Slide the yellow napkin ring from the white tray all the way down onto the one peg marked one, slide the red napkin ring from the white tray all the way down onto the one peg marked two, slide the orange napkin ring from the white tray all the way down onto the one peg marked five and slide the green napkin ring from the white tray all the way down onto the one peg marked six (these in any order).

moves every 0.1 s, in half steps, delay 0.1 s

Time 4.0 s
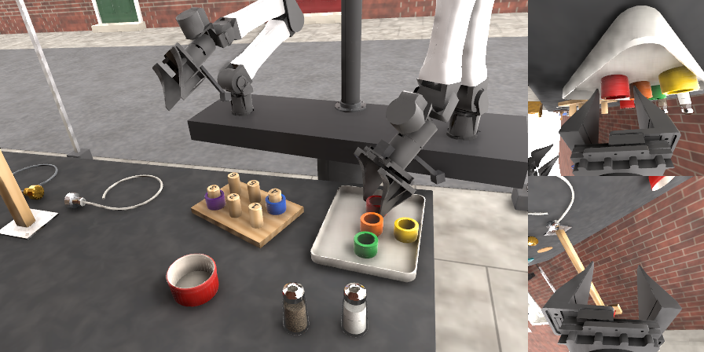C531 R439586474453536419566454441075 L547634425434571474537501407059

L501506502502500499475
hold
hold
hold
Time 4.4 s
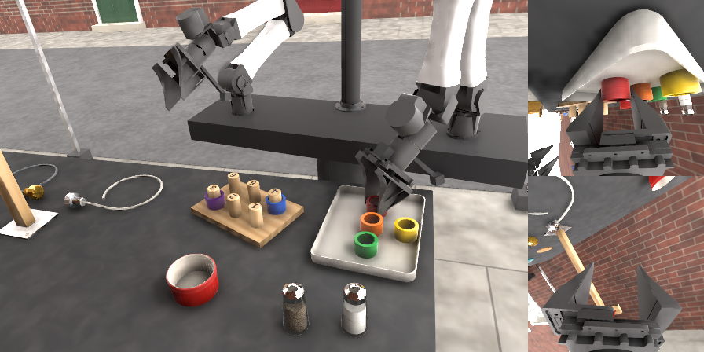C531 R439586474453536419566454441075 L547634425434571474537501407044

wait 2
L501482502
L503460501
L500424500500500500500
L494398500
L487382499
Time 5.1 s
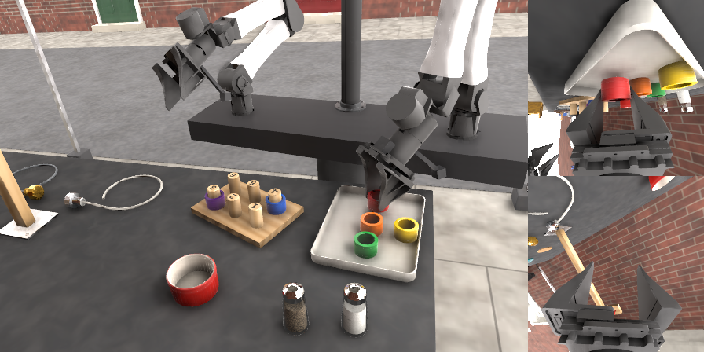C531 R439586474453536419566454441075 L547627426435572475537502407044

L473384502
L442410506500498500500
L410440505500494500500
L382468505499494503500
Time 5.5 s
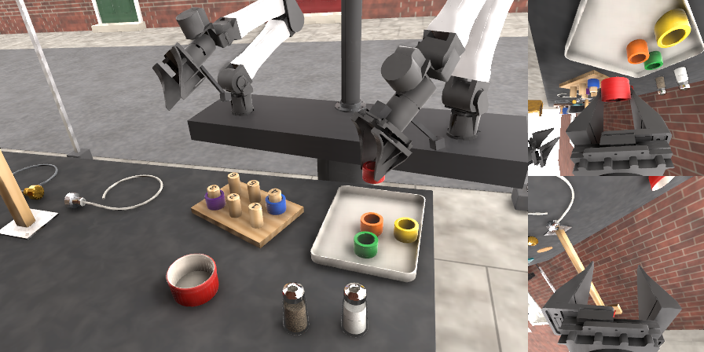C531 R439586474453536419566454441075 L541609426435571474538501407044

L371490505500494500500
L366502508500494500500
L362506509499494503500
L362506509499494503500
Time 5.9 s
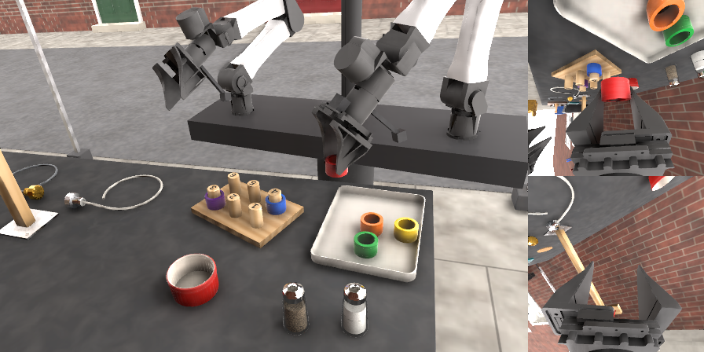C531 R439586474453536419566454441075 L519607426436571472542501409044

L362506509499494503500
L358504506501494502500
L358504506501494502500
L363506506500494500500
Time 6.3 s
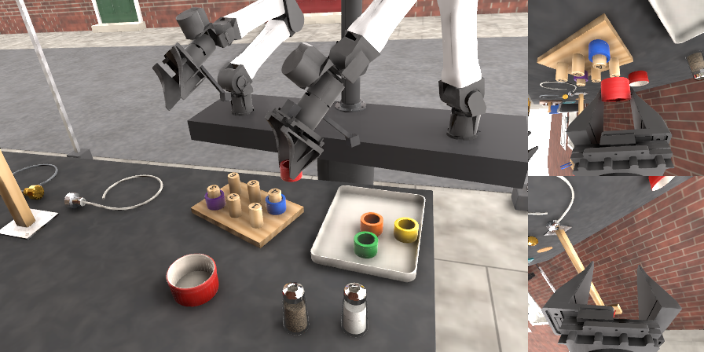C531 R439586474453536419566454441075 L495607427435570469545502411044

L372510507500494500500
L393524507500494500500
L422536509
L456540509
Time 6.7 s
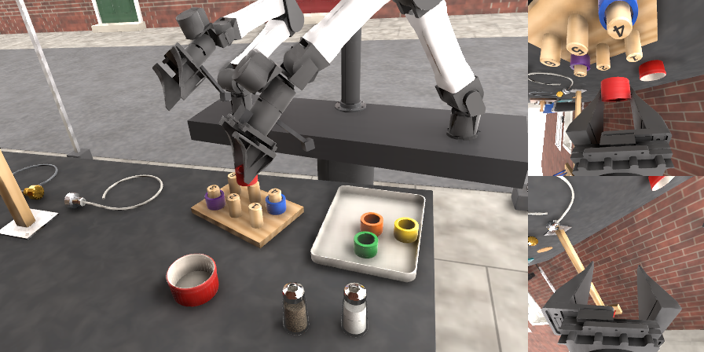C531 R439586474453536419566454441075 L475609428436569466548502412044

L477534507
L491520504
hold
hold
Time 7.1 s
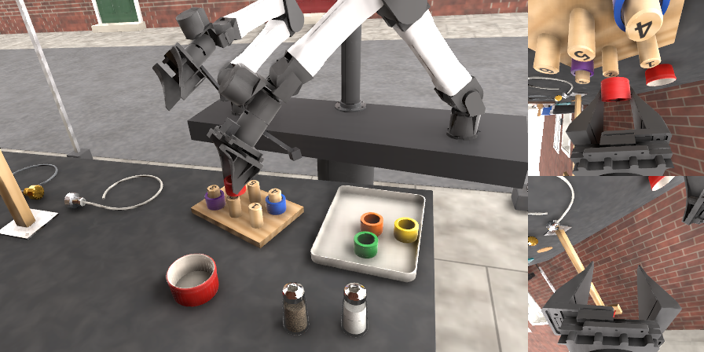C531 R439586474453536419566454441075 L471614429437570466548502412044

hold
L491510504
L490518506501498502500
L492524507
L493524505
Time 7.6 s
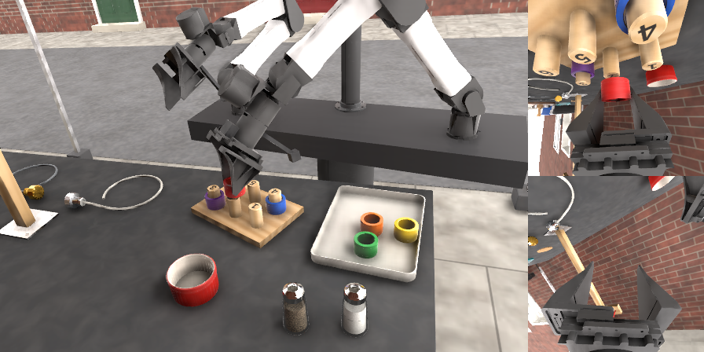C531 R439586474453536419566454441075 L471616430437570466549502413044

L494526500
L496528500
L497524503
hold
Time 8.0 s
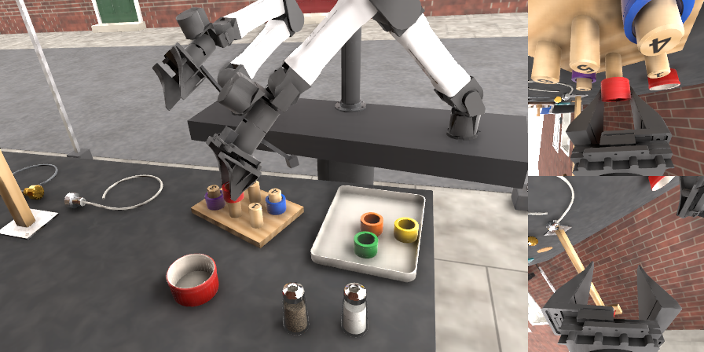C531 R439586474453536419566454441075 L469619430436569466549503413044

L503512501
hold
L503512501
L501522504
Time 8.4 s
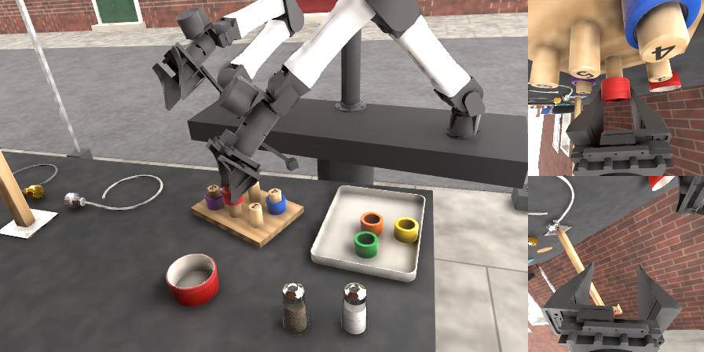C531 R439586474453536419566454441075 L469620429436569466549503413044

L500534506
L503542501
L503546501
L502546506
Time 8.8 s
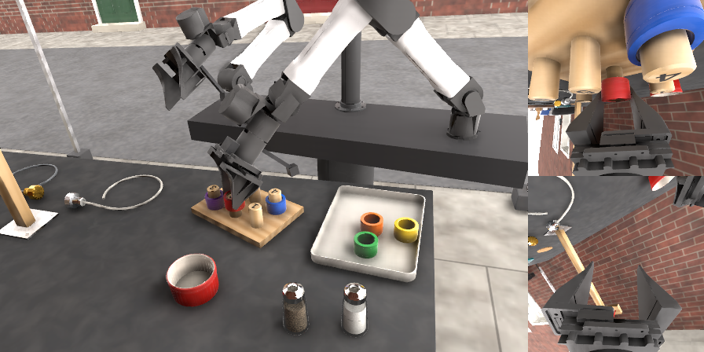C531 R439586474453536419566454441075 L469626430436569466549502413044

L503542501
L503532501
hold
hold
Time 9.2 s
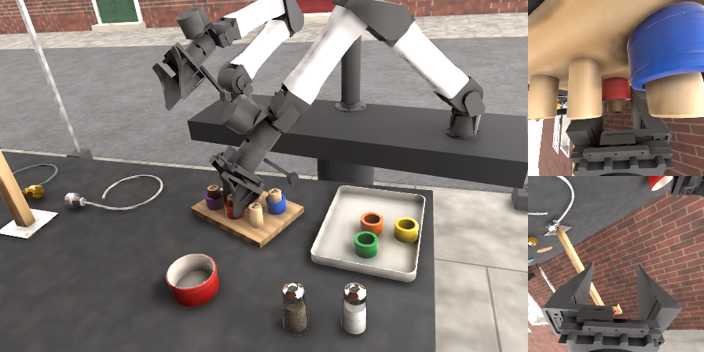C531 R439586474453536419566454441075 L469630430436568466549503413044

L507516502
L507516502501500497510
L506516504501500497509
hold
hold
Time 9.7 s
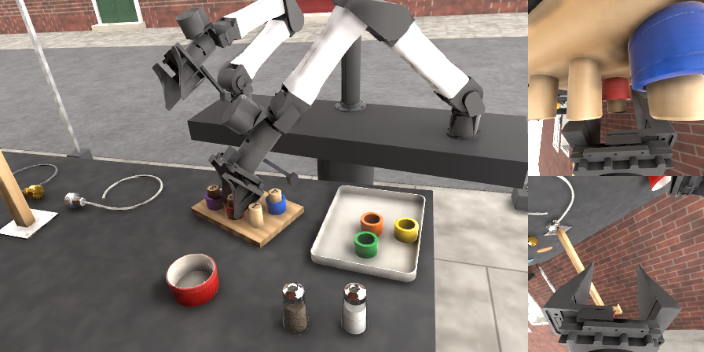C531 R439586474453536419566454441075 L469630430435568466549503413053

L507512502
L510494505
L516470507
L520432507
L524396508500502500500
L545390500499508503500
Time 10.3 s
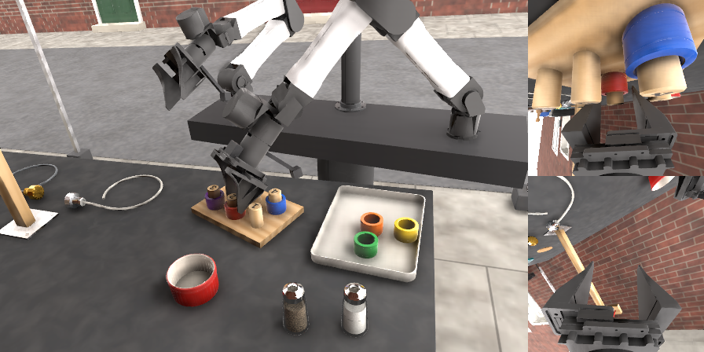C531 R439586474453536419566454441075 L472622430437570466549502413053

L576408492500516500500
L607450482501524497500
L625486468502526495506
L635506462502530495500
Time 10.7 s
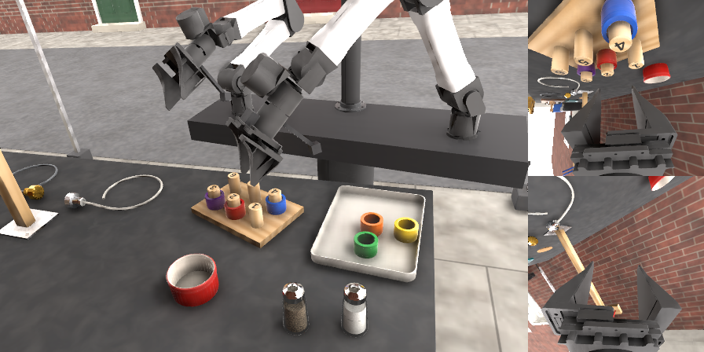C531 R439586474453536419566454441075 L487610427433570474539503408058

L635508462500532496500
L634504463501532497500
L630502460500532500500
L630504460500532500500
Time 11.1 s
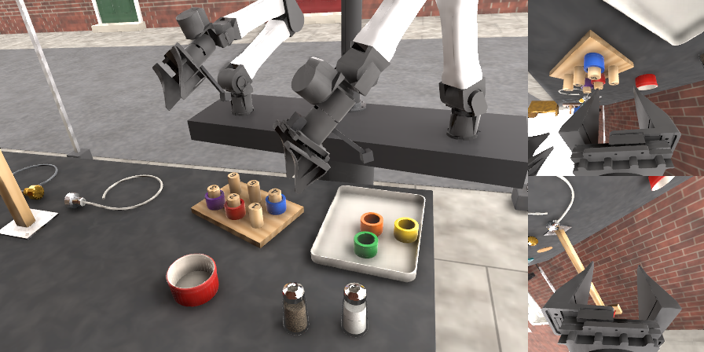C531 R439586474453536419566454441075 L510612420432572487521502402059

L633510461502532499500
L634510465503532497500
L634510469503532497500
L634506469501532497500
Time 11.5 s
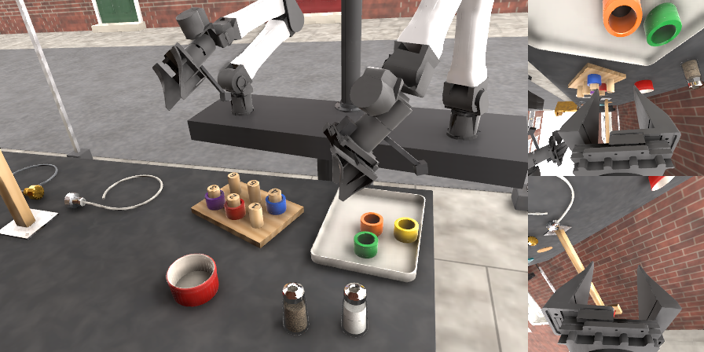C531 R439586474453536419566454441075 L532613413432573500503503400059

L631510468502532499500
L621526468502530499500
L602542471502524499500
L567556478503516501500
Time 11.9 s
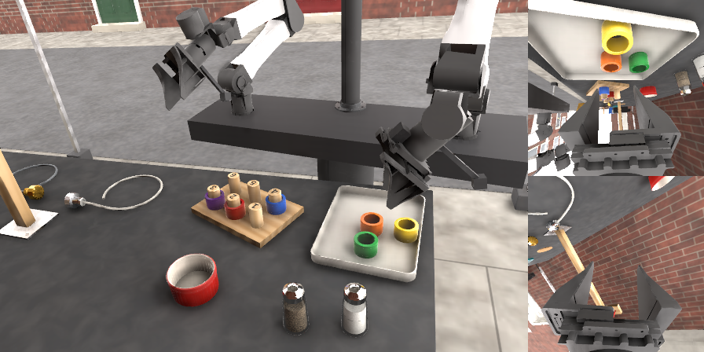C531 R439586474453536419566454441075 L553618407434574512485503401059

L537558490
L514542497
L504522500500502500500
L503510501
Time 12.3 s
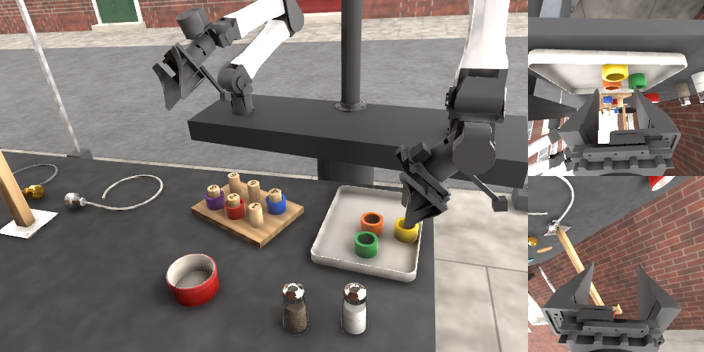C531 R439586474453536419566454441075 L557625406434574515481504402059

hold
hold
L501516502
L499528503
L499538503
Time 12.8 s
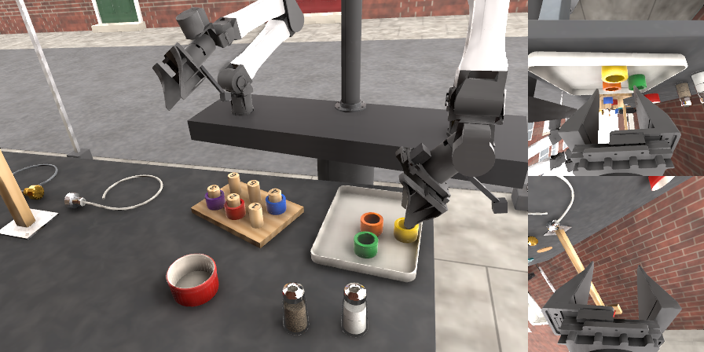C531 R439586474453536419566454441075 L558626406434574515481503402059

L496540501
L494540500
L492536501
L495526504
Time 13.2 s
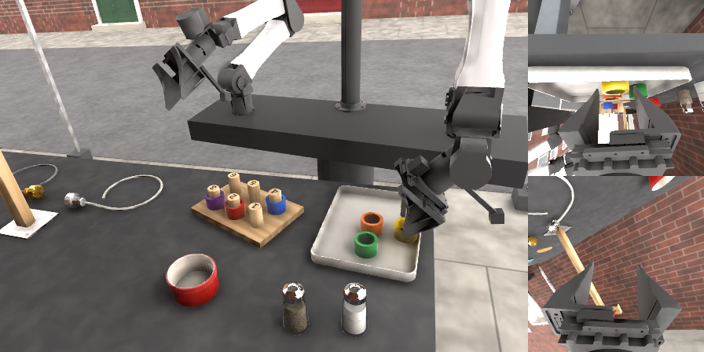C531 R439586474453536419566454441075 L557633406434574515481503402059

hold
hold
L499504503502500499475
hold
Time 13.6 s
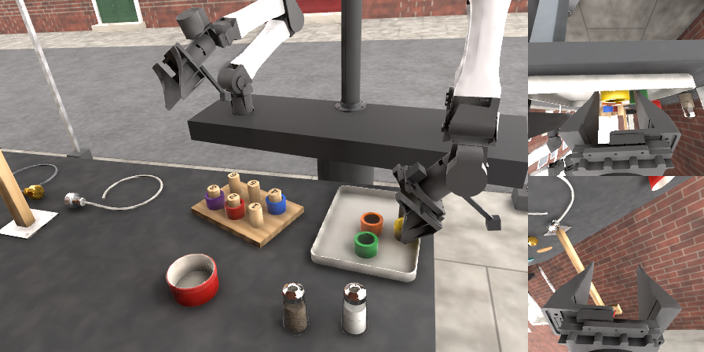C531 R439586474453536419566454441075 L556634406434574515481503402058

hold
hold
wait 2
L499482503
L497458503
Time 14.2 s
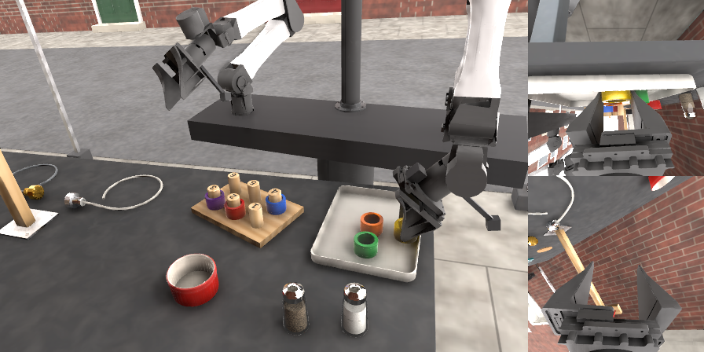C531 R439586474453536419566454441075 L557634406434574515481504402044

L498424501
L497400497
L489386500498498501500
L475386503498494501500
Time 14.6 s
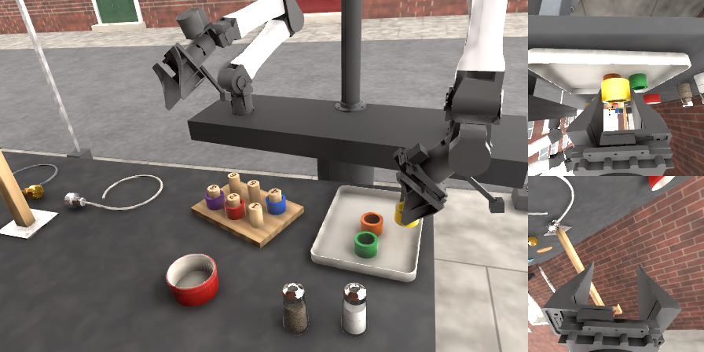C531 R439586474453536419566454441075 L556620406434574515482504402044

L442412512500486500500
L409442519500478500500
L385472524500474500500
L373486522499470503500
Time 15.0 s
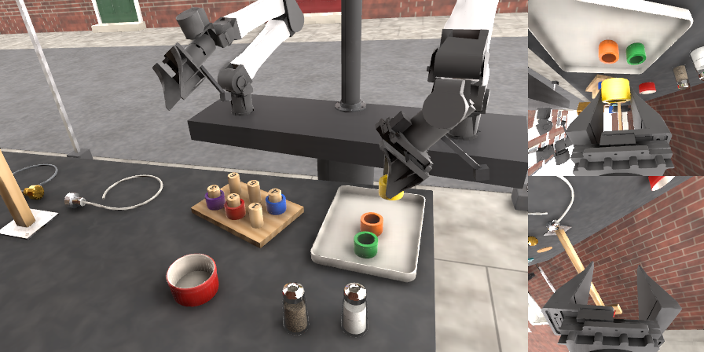C531 R439586474453536419566454441075 L543609409433574509492505400044

L368494520497470503500
L364500521497470503500
L365502523498470501500
L366502525498470501500
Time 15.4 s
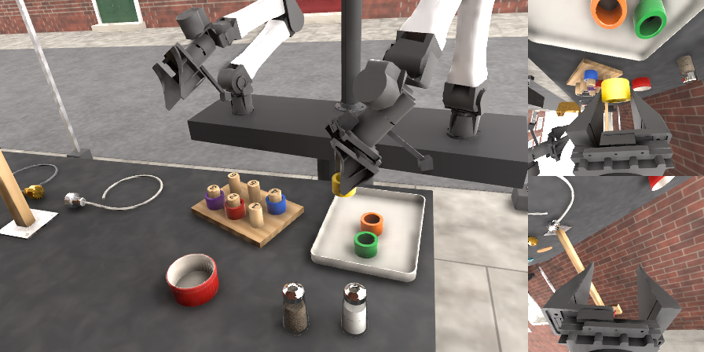C531 R439586474453536419566454441075 L521609412432573495510503401044

L368502524499470503500
L367502522499470503500
L365502523499470503500
L369502521499472503500
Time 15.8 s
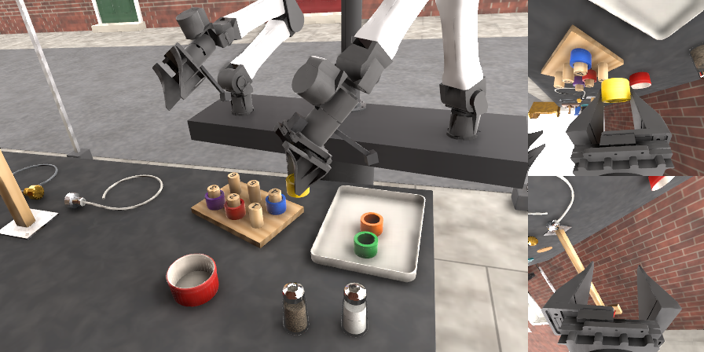C531 R439586474453536419566454441075 L499609416434573483528503404044

L394516520498478501500
L426534518500484500500
L458540514
L478534511
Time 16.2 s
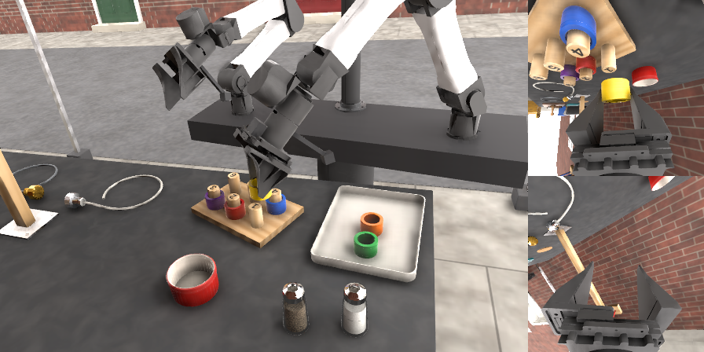C531 R439586474453536419566454441075 L485613419436573475538502408044

L489518504
hold
hold
hold
L491506504499500503500
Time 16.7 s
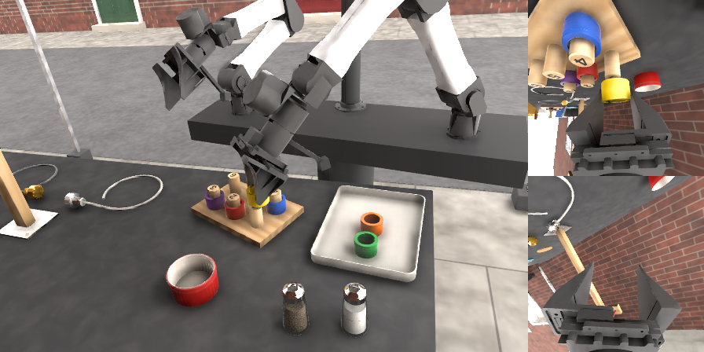C531 R439586474453536419566454441075 L484616419436573475539502408044

L488514507497500503500
L490522506
L495528504
L496530501
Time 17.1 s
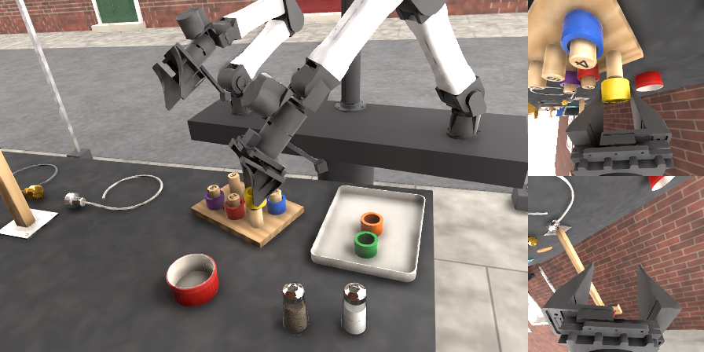C531 R439586474453536419566454441075 L483618420435572474538502408044

L496530500
L498524501
hold
hold
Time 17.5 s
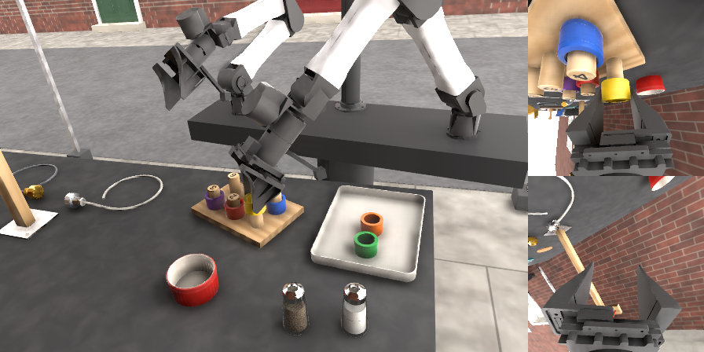C531 R439586474453536419566454441075 L482621420435572474538502408044

hold
L500524500
L498544501
L500560504
L500562500
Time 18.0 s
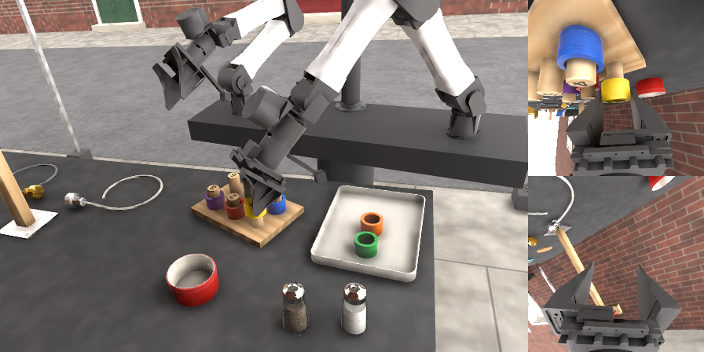C531 R439586474453536419566454441075 L482625420435572474538502408044

L500544500
hold
hold
hold
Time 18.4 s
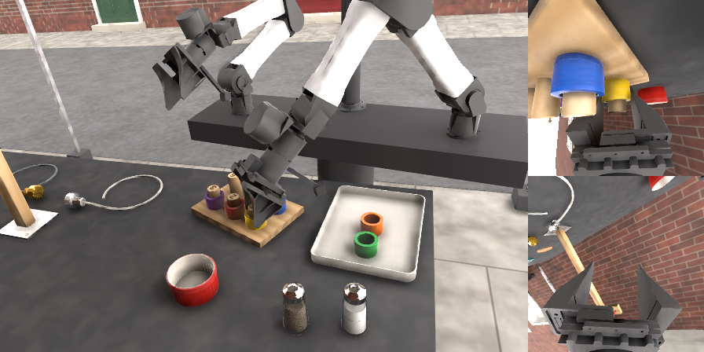C531 R439586474453536419566454441075 L481630420434571474538502408044

L506518504501500497510
L506518504501500497509
hold
hold
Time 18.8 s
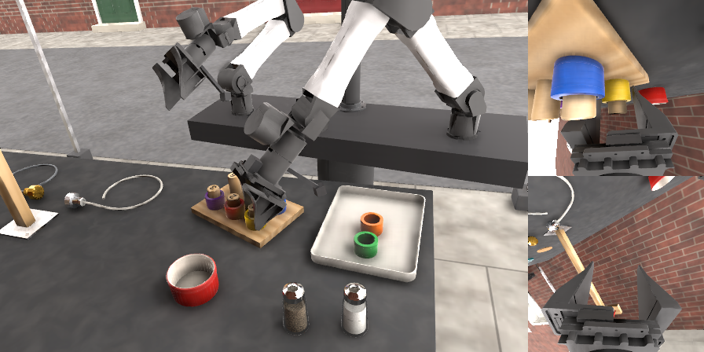C531 R439586474453536419566454441075 L481631420435571474538502408053

L505500502
L510478505
L516444509
L520404507500498500500
L537388507501496502500
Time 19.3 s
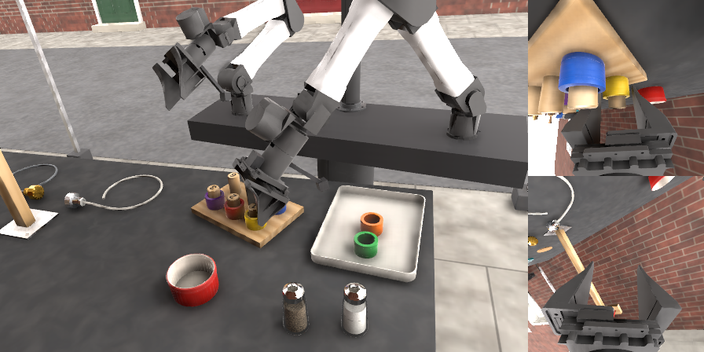C531 R439586474453536419566454441075 L484624421436572475539502408053

L570404498501488502500
L606440495500482500506
L632478485501476497500
L646500479500474496500
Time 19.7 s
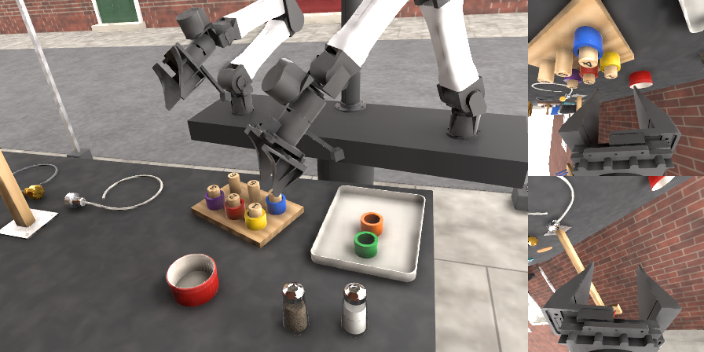C531 R439586474453536419566454441075 L498611419437571469546502411059

L649508480501474497500
L648508483500474500500
L647508481500474500500
L638518480500474500500
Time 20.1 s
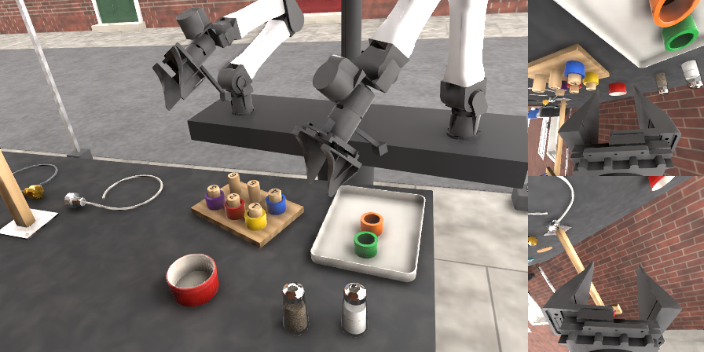C531 R439586474453536419566454441075 L524613416444572460559502420059

L626538481502476499500
L597556485502482499500
L561564491
L528550494498496501500
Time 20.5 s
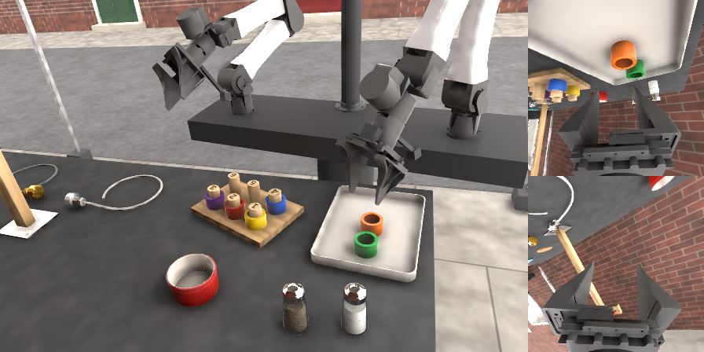C531 R439586474453536419566454441075 L541621413449573455568502427059

L509530496498498501500
hold
hold
hold
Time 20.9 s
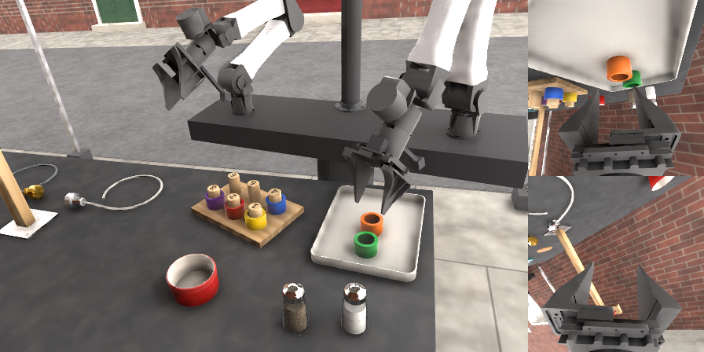C531 R439586474453536419566454441075 L542624412449572453569502427059

L505518491501498497500
L505530485501496497500
L502540484
L497540486
L494536490
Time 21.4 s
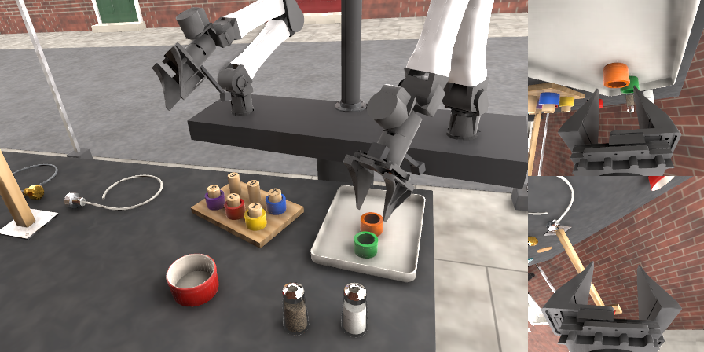C531 R439586474453536419566454441075 L543629411451573453570501429059

L493534492500500500500
L496524495
hold
hold
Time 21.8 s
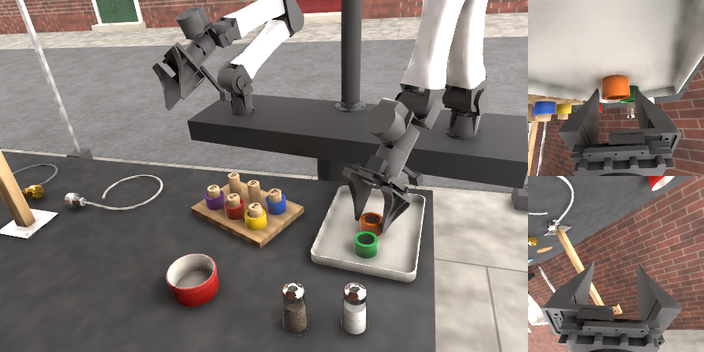C531 R439586474453536419566454441075 L542634410451574453570501429059

L497500497500500500475
hold
hold
hold
